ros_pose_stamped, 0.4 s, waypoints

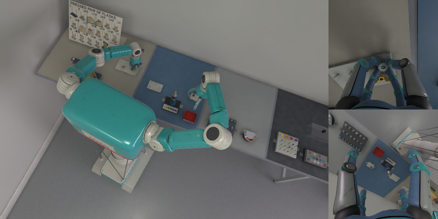R 338 -363 1281, 0 0 -100, 0 100 0, 126, tips 0 -73 123, 72 0 123, 0 72 123, -72 0 123. L 556 188 873, -2 -1 -100, 62 -79 0, 18, tips 0 16 122, 16 0 123, 0 -16 123, -16 0 123. Base. Camera -293 -350 2419, 38 10 -92, 47 -88 10
right_pose: {position: {x: 0.3382, y: -0.3633, z: 1.2813}, orientation: {x: 0.000, y: -1.000, z: 0.000, w: 0.001}}
right_gripper: {position: 0.1261}
right_thumb: {thumb_x: 0.0000, thumb_y: -0.0726, thumb_z: 0.1232}
right_index: {index_x: 0.0724, index_y: 0.0000, index_z: 0.1233}
right_middle: {middle_x: 0.0000, middle_y: 0.0724, middle_z: 0.1233}
right_ring: {ring_x: -0.0724, ring_y: 0.0000, ring_z: 0.1233}
left_pose: {position: {x: 0.5563, y: 0.1875, z: 0.8729}, orientation: {x: 0.945, y: 0.326, z: -0.009, w: 0.001}}
left_gripper: {position: 0.0182}
left_thumb: {thumb_x: 0.0000, thumb_y: 0.0156, thumb_z: 0.1225}
left_index: {index_x: 0.0155, index_y: 0.0000, index_z: 0.1227}
left_middle: {middle_x: 0.0000, middle_y: -0.0160, middle_z: 0.1225}
left_ring: {ring_x: -0.0156, ring_y: 0.0000, ring_z: 0.1226}
base: {forward: 0.0000, left: 0.0000, turn_left: 0.000}

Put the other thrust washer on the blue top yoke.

right_pose: {position: {x: 0.3379, y: -0.3633, z: 1.2814}, orientation: {x: 0.000, y: -1.000, z: 0.000, w: 0.000}}
right_index: {index_x: 0.0723, index_y: 0.0000, index_z: 0.1233}
right_ring: {ring_x: -0.0723, ring_y: 0.0000, ring_z: 0.1233}
left_pose: {position: {x: 0.5561, y: 0.1869, z: 0.8817}, orientation: {x: 0.945, y: 0.326, z: -0.009, w: 0.002}}
left_gripper: {position: 0.0032}
left_thumb: {thumb_x: 0.0000, thumb_y: 0.0132, thumb_z: 0.1216}
left_index: {index_x: 0.0110, index_y: 0.0000, index_z: 0.1210}
left_middle: {middle_x: 0.0000, middle_y: -0.0126, middle_z: 0.1213}
left_ring: {ring_x: -0.0112, ring_y: 0.0000, ring_z: 0.1208}
